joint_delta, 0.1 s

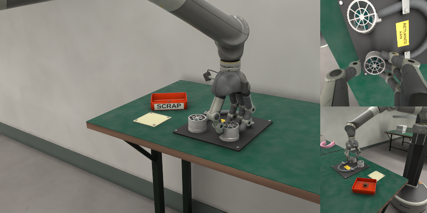R joints 52 76 4 47 -22 67 -32, 530 -565 52, 0 0 -100, 82 -57 0, 52, tips 0 -35 175, 30 26 177, 0 39 178, -30 25 176. Torso joints 870. Camera -487 -722 508, 88 32 -36, 33 -94 -5

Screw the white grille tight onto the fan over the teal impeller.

R477505451489549507732485t500524492i500493498m500479495r500495498
